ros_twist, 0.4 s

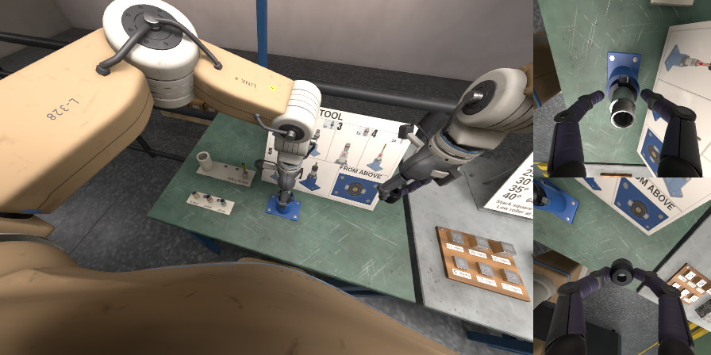R 332 -236 1085, 0 0 -100, 42 -91 0, 28, tips 0 -23 145, 0 22 146. L 351 10 961, 0 -1 -100, 100 1 0, 54, tips 0 36 146, 0 -35 146. Base. Head 11 57. Camera 86 11 1452, 53 11 -84, 20 -98 0

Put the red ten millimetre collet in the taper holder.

right_twist: {linear: {x: 0.000, y: 0.001, z: 0.000}, angular: {x: 0.00, y: 0.00, z: 0.00}}
right_gripper: {position: 0.013}
right_thumb: {thumb_x: 0.000, thumb_y: 0.000, thumb_z: 0.000}
right_index: {index_x: 0.000, index_y: 0.000, index_z: 0.000}
left_twist: {linear: {x: -0.022, y: 0.202, z: 0.001}, angular: {x: 0.00, y: 0.00, z: 0.00}}
left_gripper: {position: 0.055}
left_thumb: {thumb_x: 0.000, thumb_y: 0.000, thumb_z: 0.000}
left_index: {index_x: 0.000, index_y: 0.000, index_z: 0.000}
cmd_vel: {linear: {x: 0.000, y: 0.000}, angular: {z: 0.000}}
head: {pan: 0.00, tilt: 0.00}
